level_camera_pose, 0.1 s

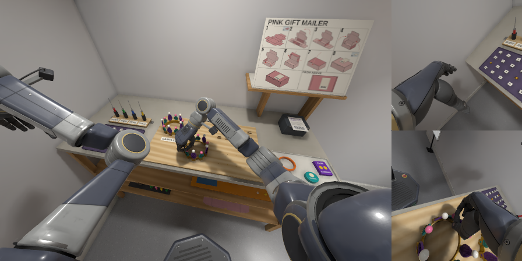R -45 520 384, 3 100 2, -88 3 -48, 0, tips 17 39 105, 19 50 106, 7 43 69, -10 41 62, -22 40 56. L -509 312 313, 0 100 0, 89 0 -45, 96, tips 15 12 123, 21 -106 124, 4 -106 125, -13 -107 122, -28 -104 102. Base. Camera 591, 0 71 70, 100 0 0
R489630346503600502412503452000t500500500i500500500m500500500r500500500l500500500 L373578328500600500589500455096t500500500i500500500m500500500r500500500l500500500 B500500500

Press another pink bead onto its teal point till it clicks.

R489634346503600502412504453000t500501501i500499500
